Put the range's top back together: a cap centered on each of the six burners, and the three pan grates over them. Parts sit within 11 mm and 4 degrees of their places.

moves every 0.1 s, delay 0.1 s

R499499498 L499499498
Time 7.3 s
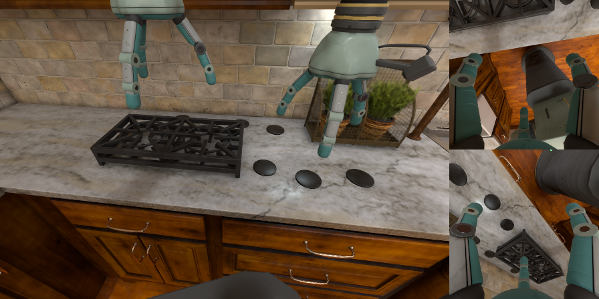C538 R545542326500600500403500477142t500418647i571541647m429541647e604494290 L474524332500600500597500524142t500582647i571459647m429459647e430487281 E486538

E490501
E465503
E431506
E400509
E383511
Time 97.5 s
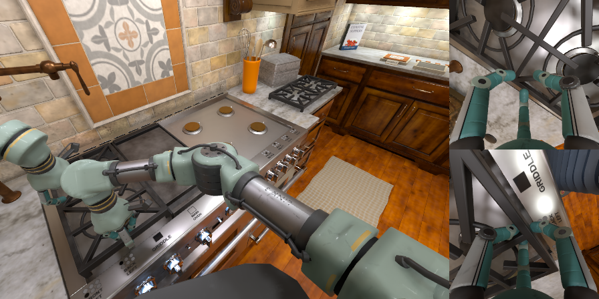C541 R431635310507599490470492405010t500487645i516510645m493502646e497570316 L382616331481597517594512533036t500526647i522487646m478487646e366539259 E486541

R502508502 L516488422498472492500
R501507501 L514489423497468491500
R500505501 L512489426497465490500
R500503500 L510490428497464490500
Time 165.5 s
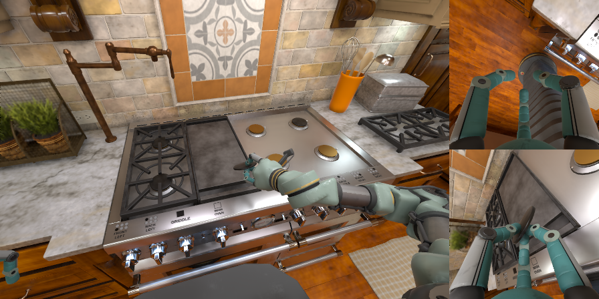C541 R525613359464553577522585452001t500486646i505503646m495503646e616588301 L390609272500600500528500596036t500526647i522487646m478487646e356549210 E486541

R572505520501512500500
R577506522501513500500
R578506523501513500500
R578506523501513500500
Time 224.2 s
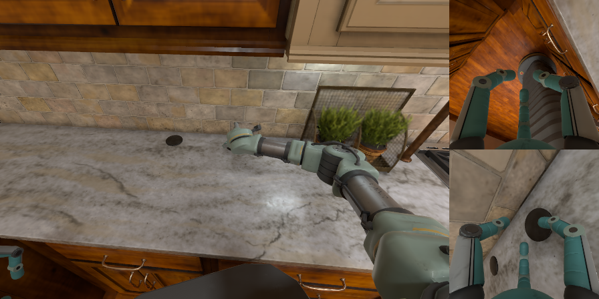C541 R513628419497558582502582442056t500464646i531518646m469518647e571582330 L390609274500600500528500596035t500526647i522488647m478487647e355549213 E486541

R499509542
R499512541
R499515537
R500518524
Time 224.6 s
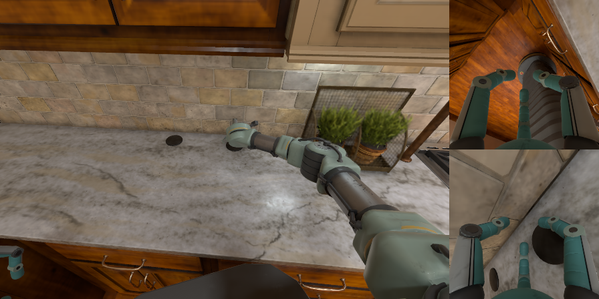C541 R512632433497558581502582442056t500464646i531518646m469518647e559581332 L390609274500600500528500596035t500526647i522488647m478487647e356549213 E486541

R501519510501500500500
R502515490
R503509474
R504502462
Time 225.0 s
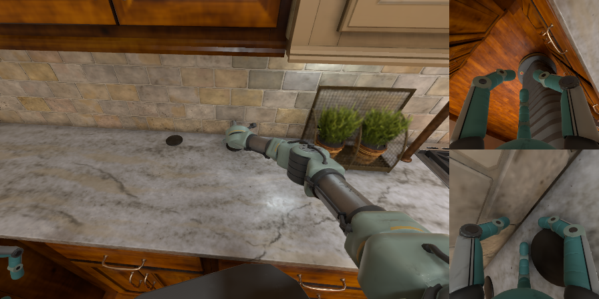C541 R512637433497557582502582443055t500464646i531517646m469517646e557584331 L391609274500600500528500596035t500526647i522488647m478487647e356549213 E486541

R504501454
R503500451m500503500
R503500450i500503500e532508491
R503500450i500504501m501504501
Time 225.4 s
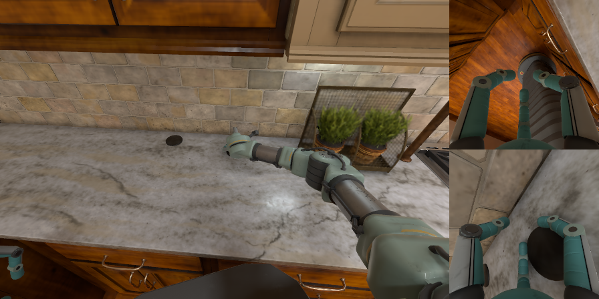C541 R513638419497557582502582443055t500464646i531516646m469516646e569587329 L390609274500600500528500596035t500526647i522488647m478487647e355549213 E486541

R503500450
R504500451
R503501453m500504500
R503501459i500504500
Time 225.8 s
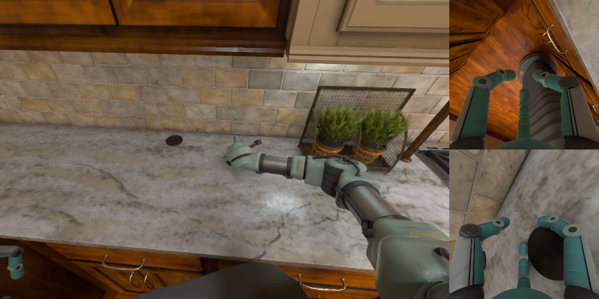C541 R513637403497557582502582443055t500464646i531517647m469517647e578590325 L390609274500600500528500596035t500526647i522488647m478487647e355549213 E486541

R503499467
R502489479
R502478490
R501467498
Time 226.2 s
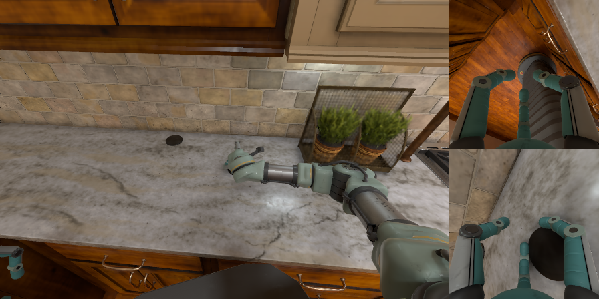C541 R514635395497557582502582443057t500464646i531520647m469520647e581591323 L390609274500600500528500596035t500526647i522488647m478487647e355549213 E486541

R501464501i500499500m500499500
R501473501i500498500m500498500
hold
Ri500498500
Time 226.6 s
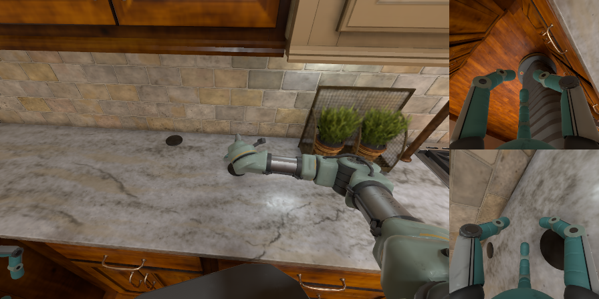C541 R514626396497557582502582443057t500464646i531519647m469519647e582587325 L390609274500600500528500596035t500526647i522488647m478487647e355549213 E486541

R501498499i500499500m500499500
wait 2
B500502499
B499508496
B498518491
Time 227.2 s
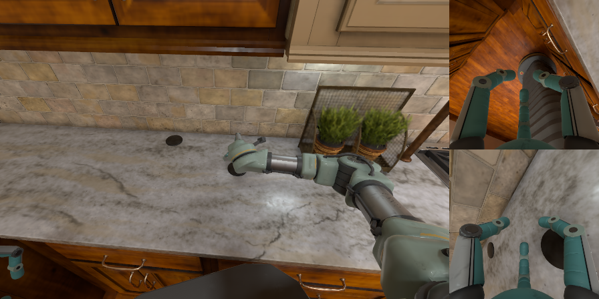C541 R514626396497557582502582443056t500464646i531518647m469518647e581587324 L390609274500600500528500596035t500526647i522488647m478487647e354549213 E486541

B497528485
B496537480
B495545476
B495552473
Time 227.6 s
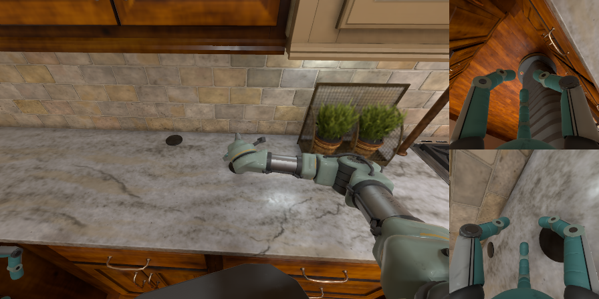C541 R513626395497557582502582443056t500464646i531518647m469518647e579587323 L390609274500600500528500596035t500526647i522488647m478487647e352549212 E486541

B495557470
B495561467
B494565465
B494566464
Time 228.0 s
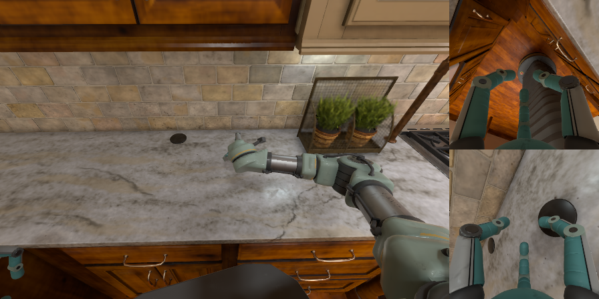C541 R514626396497557582502582443056t500464646i531518647m469518647e580587323 L390609274500600500528500596035t500526647i522488647m478487647e352549214 E486541

B494566465
B494565466
B494562468
B495557469
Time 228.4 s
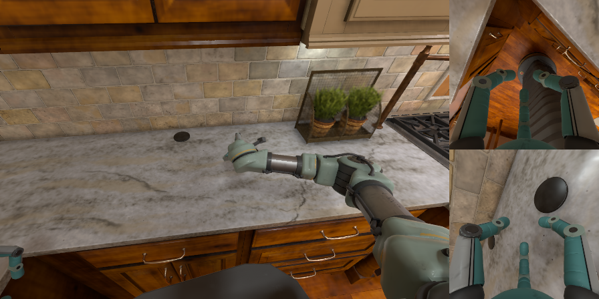C541 R514626396497557582502582443056t500464646i531518647m469518647e581587323 L390609274500600500528500596035t500526647i522488647m478487647e353549214 E486541

B495551472
B496544476
B496536481
B497527486
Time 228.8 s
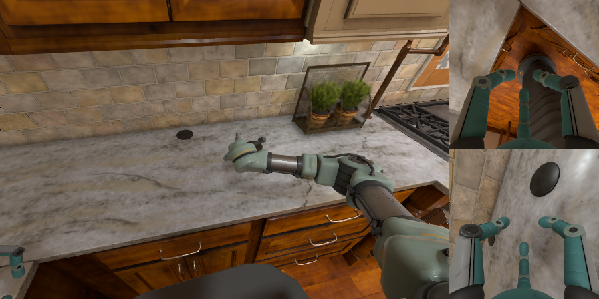C541 R515626396498557582502582443056t500464646i531518647m469518647e583587324 L391610275500600500528500596035t500526647i522488647m478487647e355548214 E486541

B498518491
B499508496
hold
hold
